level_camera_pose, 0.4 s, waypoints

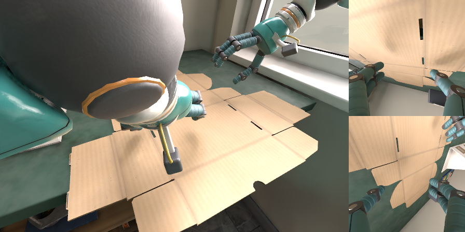R 150 162 411, -68 74 1, -70 -63 -34, 93, tips 0 -55 145, 12 55 147, -12 55 147. L -16 187 234, 7 74 67, -96 22 -15, 97, tips 0 58 145, 12 -56 147, -12 -56 147. Base. Head -27 38. Camera 1033, 0 62 79, 100 0 0
R538540353432574501430437466093t500500500i500500500m500500500 L496547308507574567404522485097t500500500i500500500m500500500 B500500500 E500500

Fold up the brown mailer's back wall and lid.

R531541361413542474462409482093 L516548306512571570401508508097
